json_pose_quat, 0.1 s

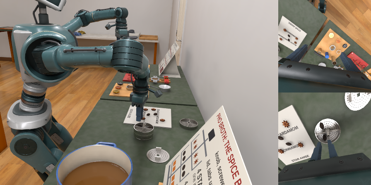R 401 -206 80, 0 -1 -100, -56 -83 0, 22. L 424 240 310, 0 0 -100, 0 100 0, 110. Base. Camera 100 -1020 531, 32 88 -36, 95 -32 4
{"right": {"position": [0.401, -0.206, 0.080], "rotation": [0.002, 0.956, -0.295, 0.001], "gripper": 0.022}, "left": {"position": [0.424, 0.240, 0.310], "rotation": [0.000, 0.000, -1.000, 0.000], "gripper": 0.110}, "base": [0.000, 0.000, 0.000]}

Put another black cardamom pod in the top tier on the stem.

{"right": {"position": [0.408, -0.185, 0.111], "rotation": [0.002, 0.973, -0.229, 0.001], "gripper": 0.024}}
